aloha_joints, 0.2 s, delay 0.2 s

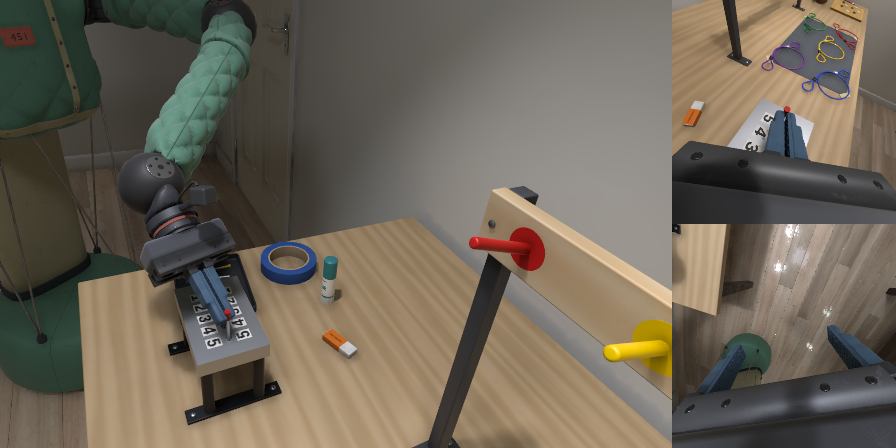R joints -11 113 12 111 111 -82 24, 626 -574 320, 0 0 -100, 0 -100 0, 110. L joints 93 -6 -109 62 -137 48 -98, 1008 -328 149, 80 -23 -56, -28 -96 0, 2. Torso joints 595. Camera 1335 -668 583, -39 76 -53, 86 50 9
[1.626, -0.103, -1.908, 1.091, -2.392, 0.840, -1.714, 0.02, -0.195, 1.970, 0.213, 1.935, 1.932, -1.431, 0.422, 1.00, 0.595]

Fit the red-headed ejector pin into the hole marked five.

[1.615, -0.107, -1.914, 1.083, -2.403, 0.834, -1.707, 0.00, -0.195, 1.970, 0.213, 1.936, 1.932, -1.430, 0.422, 1.00, 0.595]
